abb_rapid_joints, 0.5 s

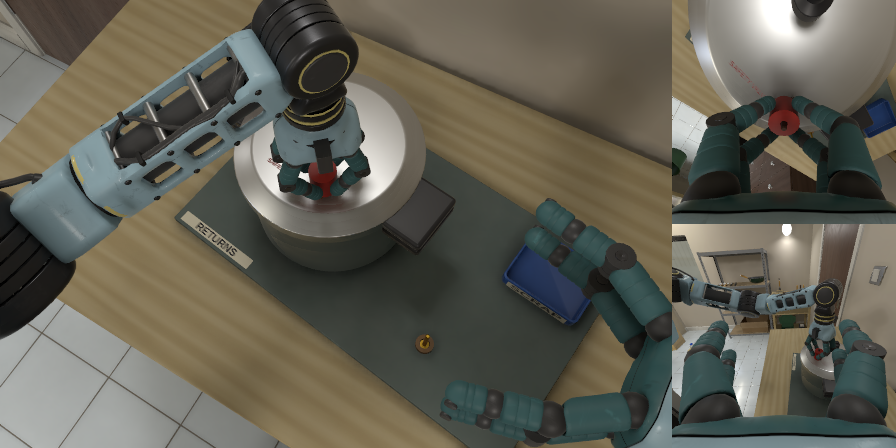R joints 33 19 -1 101 -74 89 -134, 476 -90 436, -1 100 -7, 100 1 -4, 112, tips 19 -66 131, 19 66 131, -19 66 131, -19 -66 131. L joints 66 12 -46 59 48 -106 163, 596 139 212, 0 0 -100, 68 -74 0, 16, tips 19 15 131, 19 -16 131, -19 -12 130, -19 11 130. Torso joints 794. Base. Camera 344 -61 807, 32 24 -92, 52 -86 -5
T_ROB_R: MoveAbsJ [33.4,18.9,-0.9,101.5,-74.1,88.6,-133.6], vmax, fine, tool0;
T_ROB_R: g_MoveTo 111.7;
T_ROB_R: Set_thumb [18.6,-65.9,131.2];
T_ROB_R: Set_index [18.6,65.7,131.2];
T_ROB_R: Set_middle [-18.6,65.7,131.2];
T_ROB_R: Set_ring [-18.6,-65.7,131.2];
T_ROB_L: MoveAbsJ [65.7,12.2,-46.0,58.7,48.2,-105.9,163.2], vmax, fine, tool0;
T_ROB_L: g_MoveTo 15.6;
T_ROB_L: Set_thumb [19.0,15.5,130.7];
T_ROB_L: Set_index [18.6,-16.4,131.0];
T_ROB_L: Set_middle [-18.6,-12.0,130.1];
T_ROB_L: Set_ring [-18.6,11.4,130.4];
Set_torso [794.0];
Set_base [0.0,0.0,0.0];

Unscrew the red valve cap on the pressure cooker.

T_ROB_L: g_MoveTo 0.0;
T_ROB_L: Set_thumb [18.7,4.7,128.1];
T_ROB_L: Set_index [18.6,0.4,126.1];
T_ROB_L: Set_middle [-18.6,1.1,126.4];
T_ROB_L: Set_ring [-18.6,-4.2,125.4];
